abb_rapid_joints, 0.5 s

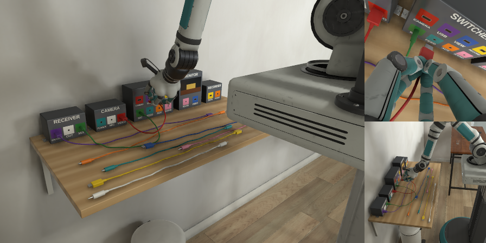R joints -9 38 124 23 -29 101, 644 49 1031, 71 -8 -70, -34 -90 -25, 4, tips 0 -10 145, 1 0 147, 7 8 147, -4 9 145, -10 -5 145. Torso joints 862. Base. Camera -161 588 1336, 71 -59 -38, -63 -77 1
MoveAbsJ [-9.4,38.4,124.0,23.0,-29.0,101.2], vmax, fine, tool0;
g_MoveTo 4.5;
Set_thumb [0.0,-10.3,145.3];
Set_index [1.3,-0.5,146.5];
Set_middle [6.7,8.2,146.8];
Set_ring [-3.9,9.0,145.0];
Set_little [-9.7,-5.4,144.7];
Set_torso [862.0];
Set_base [0.0,0.0,0.0];

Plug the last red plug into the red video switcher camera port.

MoveAbsJ [-7.4,40.9,119.2,8.9,-25.8,106.9], vmax, fine, tool0;
g_MoveTo 14.2;
Set_thumb [0.0,7.7,133.3];
Set_index [-25.2,8.5,124.5];
Set_middle [-11.3,-15.8,123.9];
Set_ring [9.6,-13.0,126.0];
Set_little [13.3,4.6,126.7];
Set_base [0.1,0.0,0.0];
